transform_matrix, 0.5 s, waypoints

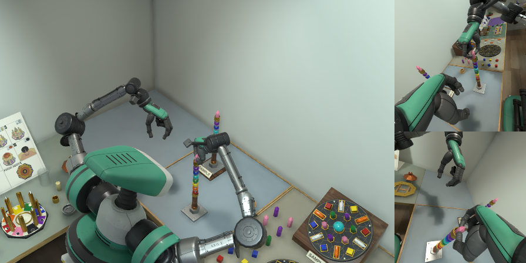R 454 4 1070, -10 11 -99, 52 85 4, 3, tips 19 34 106, 19 58 108, 6 45 63, -10 43 56, -22 42 51. L 422 201 1086, -23 -21 -95, -69 72 1, 39, tips 15 -20 125, 24 -74 125, 6 -74 126, -10 -40 66, -21 -39 59. Base. Camera -437 -871 2257, 55 54 -64, 72 -69 4
right matrix: -0.849 0.518 -0.103 0.454 0.507 0.854 0.113 0.004 0.146 0.044 -0.988 1.070; gripper: 0.003; thumb: 0.019 0.034 0.106; index: 0.019 0.058 0.108; middle: 0.006 0.045 0.063; ring: -0.010 0.043 0.056; little: -0.022 0.042 0.051
left matrix: -0.687 -0.689 -0.231 0.422 -0.657 0.725 -0.208 0.201 0.310 0.009 -0.951 1.086; gripper: 0.039; thumb: 0.015 -0.020 0.125; index: 0.024 -0.074 0.125; middle: 0.006 -0.074 0.126; ring: -0.010 -0.040 0.066; little: -0.021 -0.039 0.059
base: 0.000 0.000 0.000

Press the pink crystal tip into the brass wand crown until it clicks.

right matrix: -0.849 0.518 -0.106 0.454 0.508 0.855 0.108 0.003 0.147 0.038 -0.988 1.061; gripper: 0.000; thumb: 0.020 0.049 0.098; index: 0.022 0.042 0.098; middle: 0.006 0.045 0.062
left matrix: -0.687 -0.689 -0.232 0.423 -0.657 0.725 -0.208 0.201 0.311 0.010 -0.950 1.086; little: -0.020 -0.039 0.059
